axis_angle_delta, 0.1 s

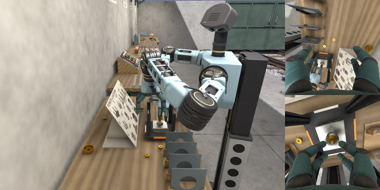R 311 27 107, 1 -1 -100, 5 -100 1, 29, tips 19 -23 131, 19 22 131, -19 21 131, -19 -20 131. L 326 288 295, -1 0 -100, 93 38 -1, 102, tips 19 59 131, 19 -59 131, -19 -59 131, -19 59 132. Base. Camera 145 1013 676, 27 -88 -39, -96 -29 0

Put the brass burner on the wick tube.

right position: 0.0 0.1 4.7; gripper: 2.9; thumb: 0.0 0.0 0.0; index: 0.0 0.0 0.0; middle: 0.0 0.1 0.0; ring: 0.0 -0.1 0.0
left position: 0.0 0.0 0.0; gripper: 10.2; index: 0.0 0.0 0.0; middle: 0.0 0.0 0.0; ring: 0.0 0.0 0.0
base: 0.0 0.0 0.0
